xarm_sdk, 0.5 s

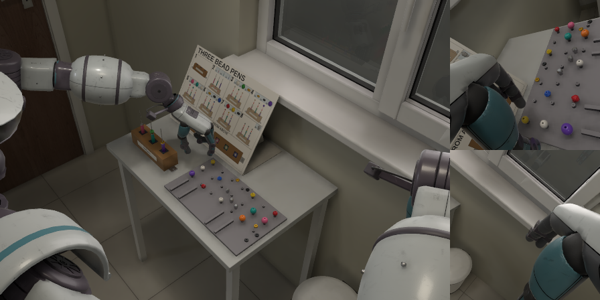R 594 -582 1175, -1 0 -100, 100 0 -1, 119, tips 21 -14 152, 30 130 154, 6 130 155. L 793 143 810, 0 -4 -100, -49 87 -3, 33, tips 21 -22 153, 22 -96 155, 9 -54 93. Base. Camera -16 -640 1823, 57 47 -67, 64 -77 0
right.set_servo_cartesian([594.2, -582.0, 1175.4, -179.5, 0.0, 90.0])
right.set_gripper_position(850)
right.move_thumb(21.3, -13.6, 151.9)
right.move_index(30.0, 129.6, 153.6)
right.move_middle(5.7, 130.3, 154.5)
left.set_servo_cartesian([793.1, 143.0, 810.1, -178.1, -1.2, -150.6])
left.set_gripper_position(237)
left.move_thumb(21.4, -21.6, 153.2)
left.move_index(21.6, -95.9, 154.7)
left.move_middle(8.7, -54.4, 92.5)
base.move(0.0, 0.0, 0.0)

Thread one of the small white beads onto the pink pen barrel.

right.set_servo_cartesian([593.9, -582.4, 1175.5, -179.5, 0.0, 90.0])
left.set_servo_cartesian([795.2, 131.3, 785.9, -177.6, 0.1, -151.2])
left.set_gripper_position(119)
left.move_thumb(21.3, -32.1, 153.3)
left.move_index(22.8, -82.0, 154.7)
left.move_middle(8.7, -54.5, 92.7)
base.move(0.0, -0.1, 0.0)
